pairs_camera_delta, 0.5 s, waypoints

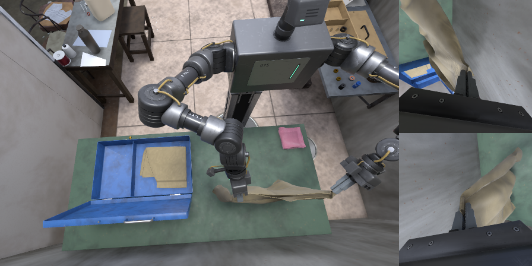R 147 235 736, 20 82 54, -4 -54 84, 3. L 491 203 724, -52 73 45, 3 54 -84, 2. Base. Camera 1333, -3 -34 -94

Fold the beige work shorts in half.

R: position x=+2 y=+86 z=-33 rotation rx=-6.8 ry=+0.7 rz=+0.0 grip=-3 | L: position x=+1 y=+87 z=-34 rotation rx=-6.6 ry=+0.2 rz=-0.1 grip=-2 | base forward=+0 left=+0 turn_left=+0.0
